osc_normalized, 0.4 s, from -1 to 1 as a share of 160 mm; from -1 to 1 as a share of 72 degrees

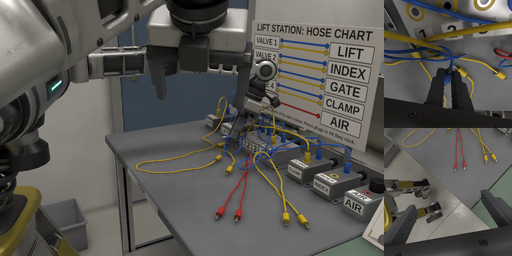R 358 -206 318, 10 51 -85, 96 -28 -5, 100. L 533 280 71, -39 2 -92, -6 -100 0, 12. Base. Camera 287 -673 431, 12 94 -33, 99 -12 0

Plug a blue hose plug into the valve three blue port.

[0.000, 0.000, 0.000, 0.000, 0.000, 0.000, -0.82, 0.001, 0.002, 0.040, 0.000, 0.000, 0.000, 1.00, 0.000, 0.000, 0.000]
